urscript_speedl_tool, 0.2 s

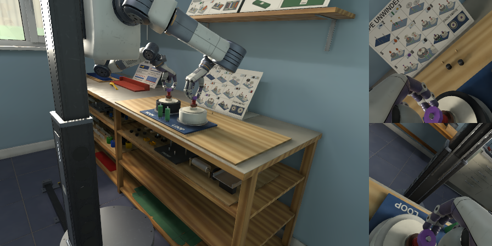R 62 252 1120, 0 100 0, -85 0 -53, 24, tips 15 28 124, 24 67 125, 6 66 125, -10 40 63, -21 39 57. L -74 253 1278, 0 100 0, -82 0 -57, 23, tips 15 -28 124, 24 -65 125, 7 -67 125, -10 -40 63, -21 -40 57. Base. Camera 1208, 2 33 94, 100 -5 0

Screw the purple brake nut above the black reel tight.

speedl(in_tool([0.000, 0.000, 0.000, 0.00, 0.00, 0.00]), a=5) # right
rq_move(232) # right
set_thumb([0.000, 0.000, 0.000]) # right
set_index([-0.001, -0.007, -0.001]) # right
set_middle([0.000, -0.008, 0.003]) # right
set_ring([-0.001, 0.001, -0.013]) # right
set_little([-0.003, 0.000, -0.007]) # right
speedl(in_tool([0.000, 0.000, 0.000, 0.00, 0.00, 0.00]), a=5) # left
rq_move(232) # left
set_thumb([0.000, 0.014, 0.009]) # left
set_index([0.002, -0.007, 0.003]) # left
set_middle([-0.004, -0.001, 0.008]) # left
set_ring([0.000, 0.000, -0.006]) # left
set_little([0.000, 0.000, 0.000]) # left
set_base([0.000, 0.000, 0.00])
